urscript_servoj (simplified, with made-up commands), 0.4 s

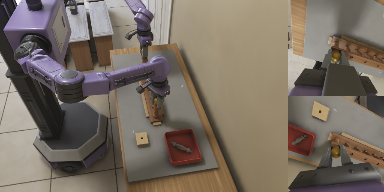R joints 107 51 66 84 72 97 140, 568 -314 141, 0 0 -100, -66 76 0, 28. L joints 109 17 65 85 85 87 -127, 522 32 141, 0 0 -100, 29 -96 0, 28. Torso joints 638. Base. Camera 487 -1022 988, 2 66 -75, 100 -3 0
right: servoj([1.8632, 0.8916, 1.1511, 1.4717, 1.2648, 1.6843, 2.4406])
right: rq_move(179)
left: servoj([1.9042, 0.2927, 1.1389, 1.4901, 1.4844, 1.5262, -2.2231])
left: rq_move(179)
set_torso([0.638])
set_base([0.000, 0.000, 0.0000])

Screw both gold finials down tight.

right: servoj([1.8626, 0.8946, 1.1513, 1.4719, 1.2641, 1.6842, 2.4546])
right: rq_move(255)
left: servoj([1.9058, 0.2954, 1.1433, 1.4941, 1.4811, 1.5320, -2.0515])
left: rq_move(130)
set_base([0.000, 0.000, 0.0002])
